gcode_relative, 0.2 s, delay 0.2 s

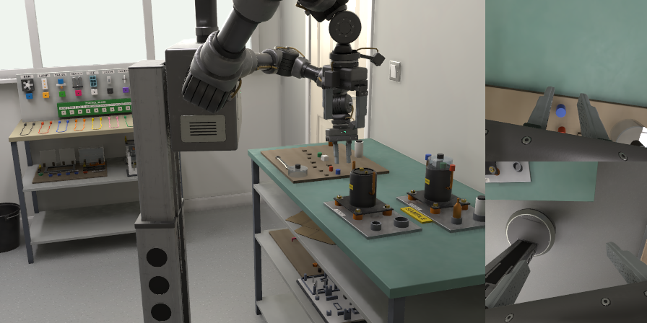R 389 -301 392, 0 0 -100, 50 -87 0, 110. L 494 427 78, 3 -18 -98, -98 -21 0, 34. Base. Camera 202 -1598 666, -4 96 -28, 100 3 -3

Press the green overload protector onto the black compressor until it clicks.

T2 G91 G1 X-7.9 Y48.8 Z-1.4 A1.6 B0.8 C6.0 S34.3
